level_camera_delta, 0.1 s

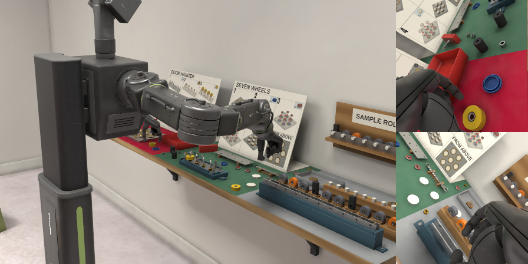R 216 486 1441, 0 100 0, 60 0 80, 12, tips 14 22 91, 14 57 92, 5 36 62, -9 34 55, -18 33 50. L -200 612 2086, 0 100 0, -99 0 15, 35, tips 13 -7 104, 13 -72 105, 5 -37 62, -9 -34 56, -18 -33 50. Base. Camera 640, 0 27 96, 100 -1 0

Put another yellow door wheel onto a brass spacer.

R500500500500500500501t500500500i500499500m500500500r500500500l500500500 L501500499500500500501t500500500i500500500m500500500r500500500l500500500 B500500500
